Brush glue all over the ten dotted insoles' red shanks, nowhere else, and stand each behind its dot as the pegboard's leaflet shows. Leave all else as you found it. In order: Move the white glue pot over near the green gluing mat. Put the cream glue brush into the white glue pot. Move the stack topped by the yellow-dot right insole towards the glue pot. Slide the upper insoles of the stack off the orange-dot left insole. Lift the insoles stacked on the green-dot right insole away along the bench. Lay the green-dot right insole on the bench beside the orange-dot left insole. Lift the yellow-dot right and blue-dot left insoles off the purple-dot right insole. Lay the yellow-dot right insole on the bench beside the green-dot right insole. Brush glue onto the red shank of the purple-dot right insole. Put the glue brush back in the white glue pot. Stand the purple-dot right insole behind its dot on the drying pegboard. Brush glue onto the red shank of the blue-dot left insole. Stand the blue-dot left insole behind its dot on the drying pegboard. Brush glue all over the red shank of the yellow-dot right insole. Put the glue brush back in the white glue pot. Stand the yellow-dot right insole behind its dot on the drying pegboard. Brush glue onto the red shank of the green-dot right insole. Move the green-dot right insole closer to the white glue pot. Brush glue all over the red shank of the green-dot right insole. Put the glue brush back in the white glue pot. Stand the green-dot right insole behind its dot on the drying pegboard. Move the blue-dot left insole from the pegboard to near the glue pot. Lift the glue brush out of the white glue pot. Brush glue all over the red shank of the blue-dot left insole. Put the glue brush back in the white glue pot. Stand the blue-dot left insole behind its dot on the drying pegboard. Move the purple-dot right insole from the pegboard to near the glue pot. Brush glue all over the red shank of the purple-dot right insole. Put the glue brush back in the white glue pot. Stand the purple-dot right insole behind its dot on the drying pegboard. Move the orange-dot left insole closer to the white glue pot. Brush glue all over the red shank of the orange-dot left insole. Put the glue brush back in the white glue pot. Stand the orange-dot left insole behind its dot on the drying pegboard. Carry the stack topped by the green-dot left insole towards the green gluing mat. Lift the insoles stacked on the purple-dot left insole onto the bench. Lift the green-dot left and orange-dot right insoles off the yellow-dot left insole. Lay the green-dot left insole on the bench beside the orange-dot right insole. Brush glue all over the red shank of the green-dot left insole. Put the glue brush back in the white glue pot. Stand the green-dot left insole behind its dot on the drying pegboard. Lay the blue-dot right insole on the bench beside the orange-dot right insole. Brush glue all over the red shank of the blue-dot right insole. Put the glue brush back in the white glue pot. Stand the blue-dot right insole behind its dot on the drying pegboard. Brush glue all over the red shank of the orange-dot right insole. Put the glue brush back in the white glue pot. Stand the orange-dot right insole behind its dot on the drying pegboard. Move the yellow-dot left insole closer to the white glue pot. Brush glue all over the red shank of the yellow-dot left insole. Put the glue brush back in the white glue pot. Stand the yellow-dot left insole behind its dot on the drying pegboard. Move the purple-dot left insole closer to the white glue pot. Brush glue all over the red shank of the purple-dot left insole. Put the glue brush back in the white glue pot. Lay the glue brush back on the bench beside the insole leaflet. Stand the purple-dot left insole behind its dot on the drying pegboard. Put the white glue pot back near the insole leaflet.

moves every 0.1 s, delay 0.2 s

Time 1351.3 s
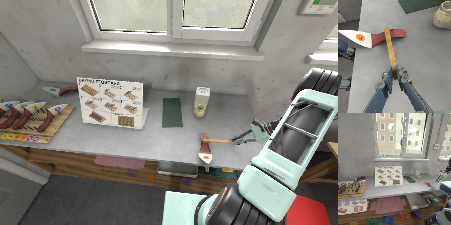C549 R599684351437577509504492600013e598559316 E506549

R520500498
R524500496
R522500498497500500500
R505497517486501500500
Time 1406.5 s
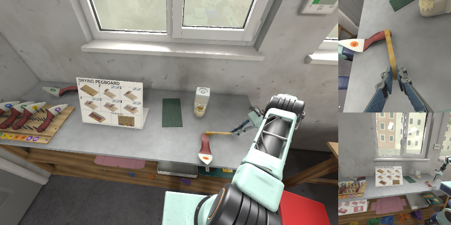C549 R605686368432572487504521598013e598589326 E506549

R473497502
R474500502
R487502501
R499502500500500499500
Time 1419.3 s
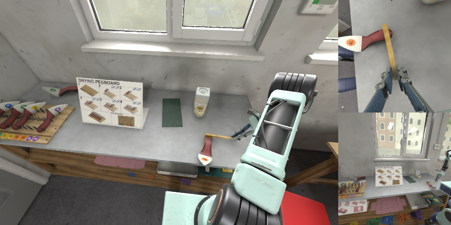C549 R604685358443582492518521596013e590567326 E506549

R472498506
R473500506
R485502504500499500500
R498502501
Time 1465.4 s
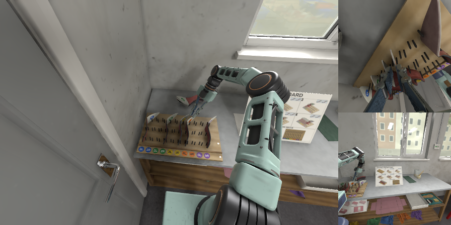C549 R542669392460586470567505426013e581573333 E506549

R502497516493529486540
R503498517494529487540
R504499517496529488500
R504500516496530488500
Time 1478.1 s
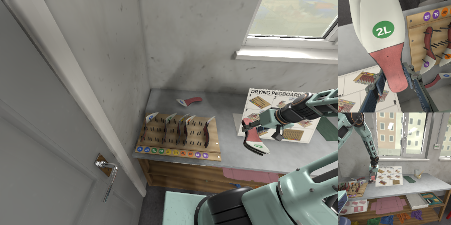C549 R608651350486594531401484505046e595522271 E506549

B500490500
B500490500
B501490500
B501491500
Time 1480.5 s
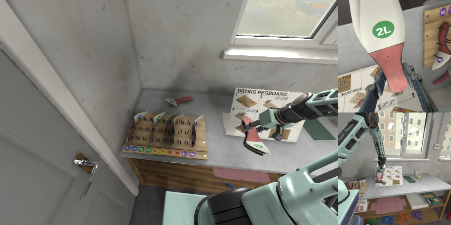C549 R608652350486594531401484505046e594522271 E506549

B500492499
B500493500
B500494500
B500496500
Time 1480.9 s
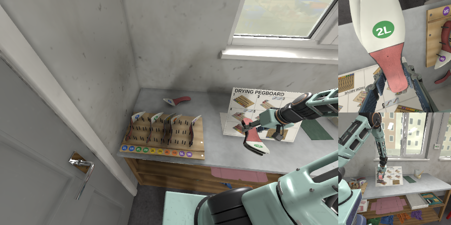C549 R608652350486594531401484505046e594522271 E506549

B500497500
hold
hold
B500498500
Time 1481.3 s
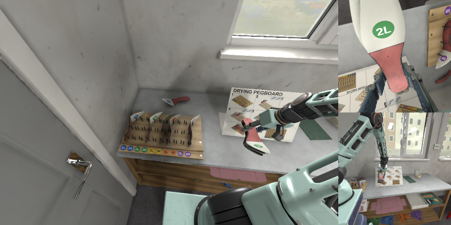C549 R608651350486594531401484505046e595522271 E506549

B500496500
B500494500
B500493500
B500492500
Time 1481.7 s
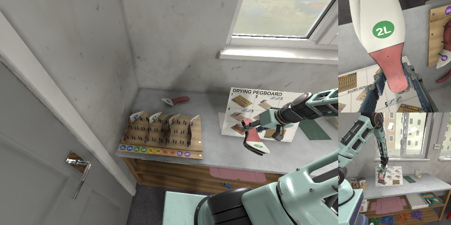C549 R608652350486594531401484505046e595522271 E506549

B500492500
B500491500
B500490500
B500490500
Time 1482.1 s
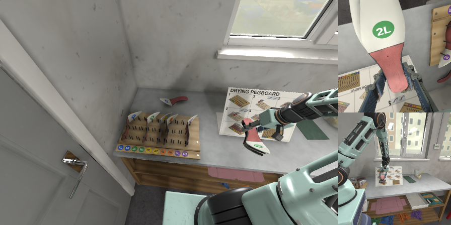C549 R608652350486594531401484505046e594522271 E506549

B500490500
B500490500
B501491500
B501492500
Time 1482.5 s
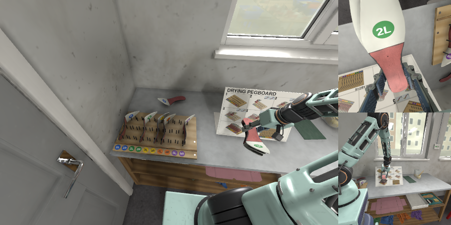C549 R608651350486594531401484505046e595522271 E506549

B500493500
B500495500
B500496500
hold
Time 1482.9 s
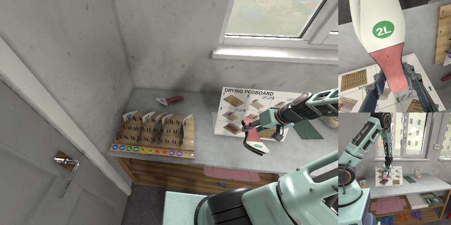C549 R608652350486594531401484505046e595522271 E506549

B500499500
B500499500
B500497500
B500496500
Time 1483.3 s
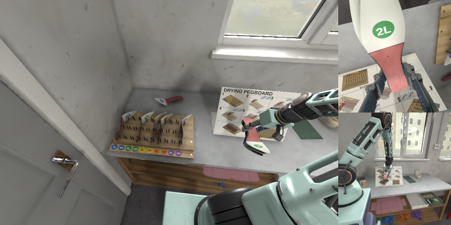C549 R608652350486594531401484505046e595522271 E506549

B500495500
B500493500
B500492500
B500491500
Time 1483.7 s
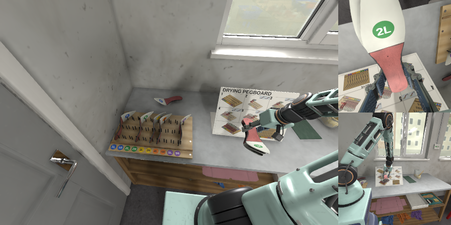C549 R608651350486594531401484505046e595522271 E506549

B500490501
B500490501
B500490500
B500490500
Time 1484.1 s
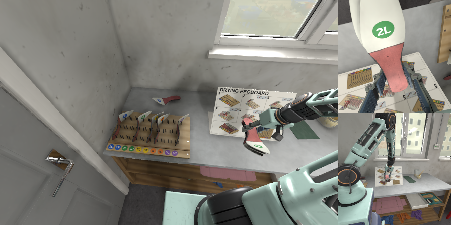C549 R608651350486594531401484505046e595522271 E506549

B500490500
B500491500
B501493500
B501494500
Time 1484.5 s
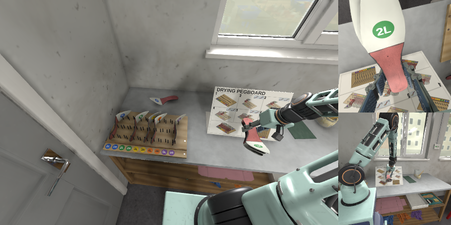C549 R608652350486594531401484505046e594522271 E506549

B500495500
B500496500
hold
B500499500
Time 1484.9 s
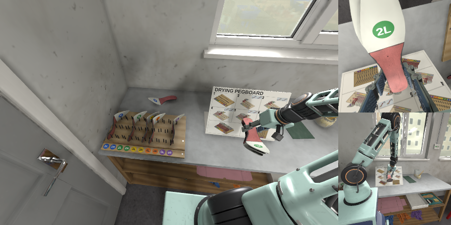C549 R608652350486594531401484505046e595522271 E506549

B500499500
B500497500
B500495500
B500494500
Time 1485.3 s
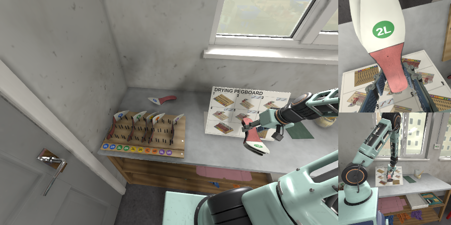C549 R608651350486594531401484505046e595522271 E506549

B500493500
B500492500
B500491500
B500490500
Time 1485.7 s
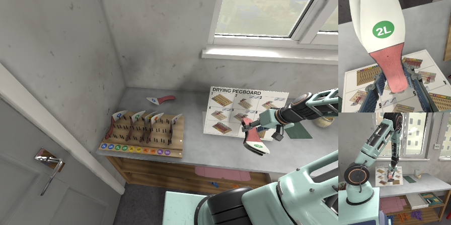C549 R608651350486594531401484505046e595522271 E506549

B500490500
B500490500
B500490500
B500491500
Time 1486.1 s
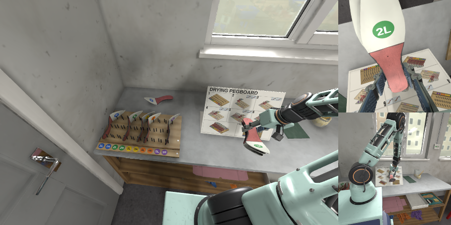C549 R608652350486594531401484505046e595522271 E506549

B500492500
B500492500
B500493500
B500495500
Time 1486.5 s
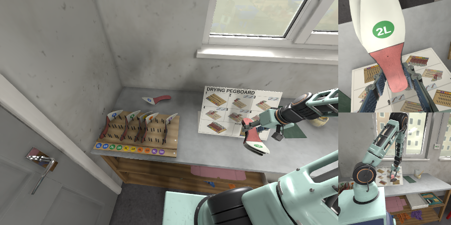C549 R608651350486594531401484505046e595522271 E506549

B500497500
hold
B500499500
B501498500
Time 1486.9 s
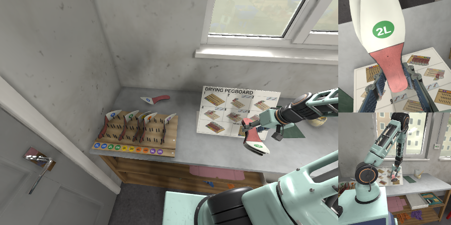C549 R608652350486594531401484505046e595522271 E506549

B501497500
B500496500
B500494500
B500492500
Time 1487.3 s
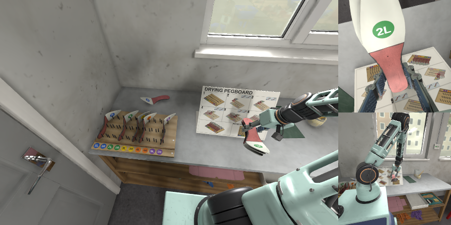C549 R608652350486594531401484505046e595522271 E506549

B500491500
B500491500
B500491500
B500490500
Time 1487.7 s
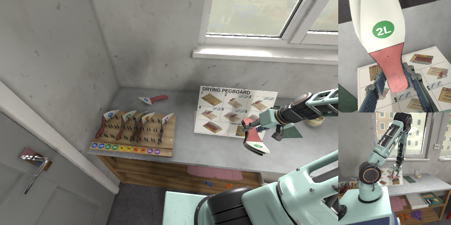C549 R608652350486594531401484505046e594522271 E506549

B500490500
B500490500
B500491500
B500492500
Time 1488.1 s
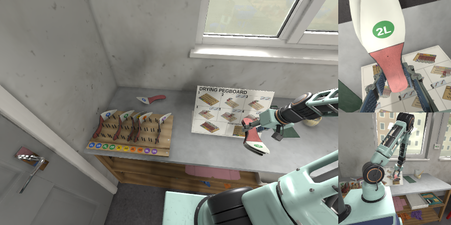C549 R608652350486594531401484505046e594522271 E506549

B500493500
B500494500
B500495500
B500496500
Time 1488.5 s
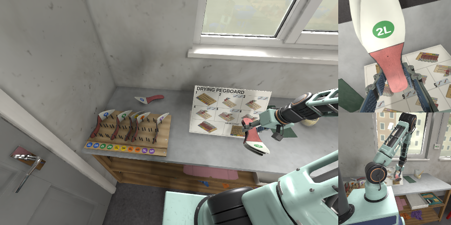C549 R608652350486594531401484505046e595522271 E506549

hold
hold
B501499500
B501497500
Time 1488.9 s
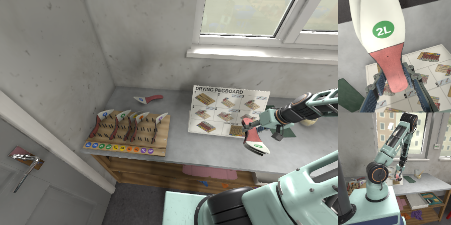C549 R608652350486594531401484505046e595522271 E506549

B500495500
B500493500
B500492500
B500492501
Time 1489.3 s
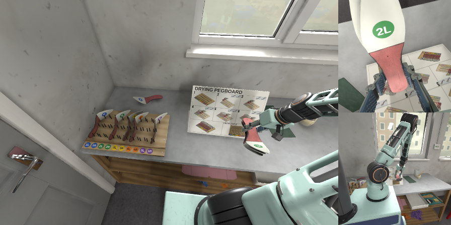C549 R608652350486594531401484505046e595522271 E506549

B500491501
B500490500
B500490499
B500490500
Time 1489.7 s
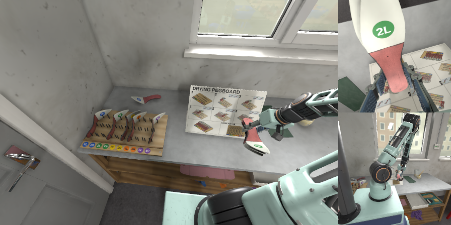C549 R608651350486594531401484505046e595522271 E506549

B500490500
B500491500
B500492500
B500493500
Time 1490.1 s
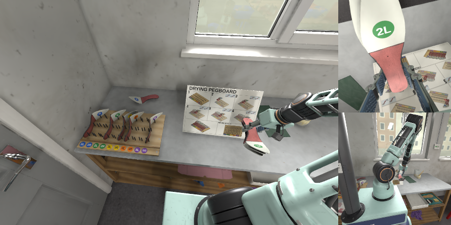C549 R608652350486594531401484505046e594522271 E506549

B500494500
B500495500
B500497500
hold
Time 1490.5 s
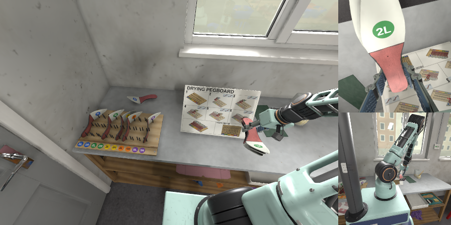C549 R608652350486594531401484505046e595522271 E506549

B500499500
B500498500
B501496500
B501495500
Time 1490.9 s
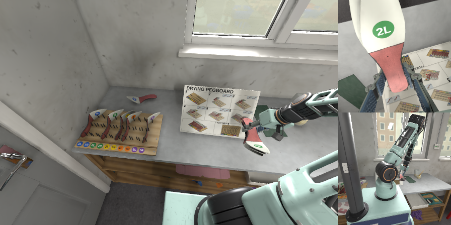C549 R608651350486594531401484505046e595522271 E506549

B500494500
B500493500
B500491500
B500490500
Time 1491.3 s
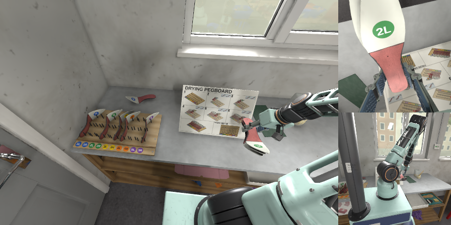C549 R608651350486594531401484505046e595522271 E506549

B500490500
B500490500
B500490501
B500491501
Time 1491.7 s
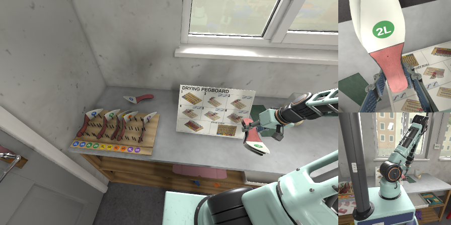C549 R608651350486594531401484505046e594522271 E506549

B500491500
B500492499
B500493500
B500494500
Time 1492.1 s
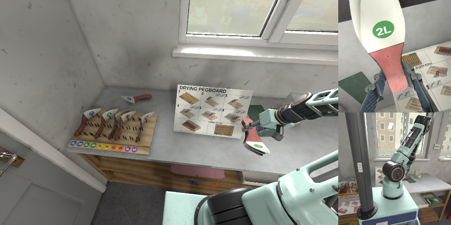C549 R608651350486594531401484505046e595522271 E506549

B500495500
hold
B500499500
B500499500
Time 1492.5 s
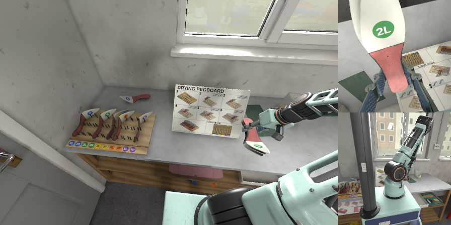C549 R608652350486594531401484505046e595522271 E506549

B500497500
B501494500
B501491500
B500489500
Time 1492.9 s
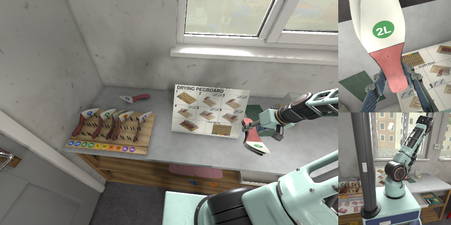C549 R608651350486594531401484505046e595522271 E506549

B500488500
B500487500
B500485500
B500484500
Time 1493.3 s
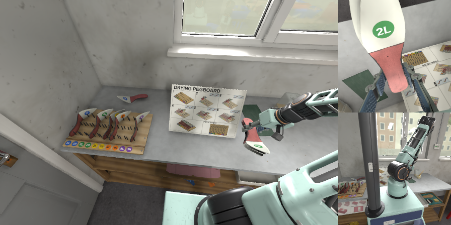C549 R608651350486594531401484505046e594522271 E506549

B500484500
B500484501
B501484501
B501485500
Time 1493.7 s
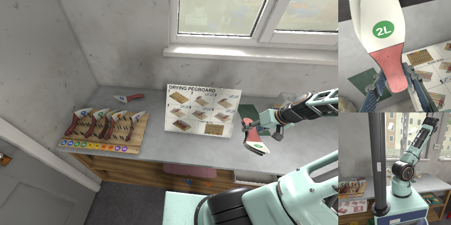C549 R608652350486594531401484505046e594522271 E506549

B500487500
B500488500
B500490500
B500492500
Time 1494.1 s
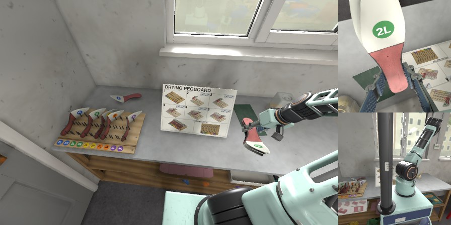C549 R608652350486594531401484505046e595522271 E506549

B500495500
hold
hold
R500501500
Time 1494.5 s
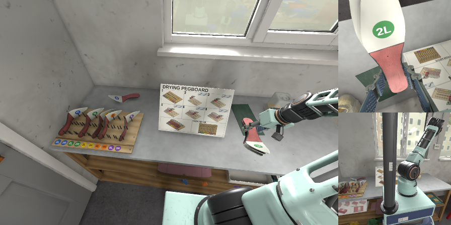C549 R608652350486594531401484505046e595522271 E506549

R501508500
R502517500
R502530500
R504541499
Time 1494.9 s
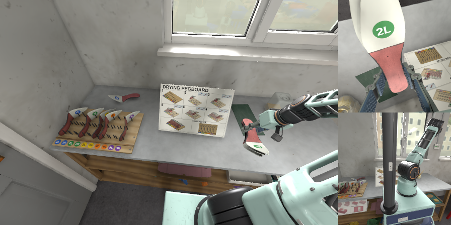C549 R608653350486594531401484505046e596523272 E506549

R504547500500500499500
R504545499
R502534499
R502521499
